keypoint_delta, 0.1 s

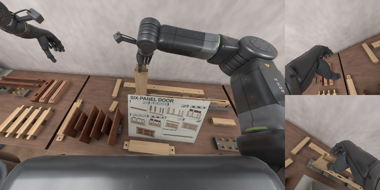R -13 335 418, -12 99 -4, 6 5 100, 40, tips 15 19 124, 21 74 125, 4 74 125, -13 75 122, -28 77 109. L -417 267 433, -1 100 -2, 10 -2 -99, 76, tips 15 -1 125, 21 -92 125, 4 -92 125, -13 -92 122, -27 -92 108. Base. Head 0 55. Camera 672, 0 82 57, 100 0 0

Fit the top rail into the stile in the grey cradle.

R500468499499501495500501503t500500500i500500500m500500500r500500500l500501500 L484530469484498501515501492t500497500i500503500m500501500r500503500l500500500 B500500500
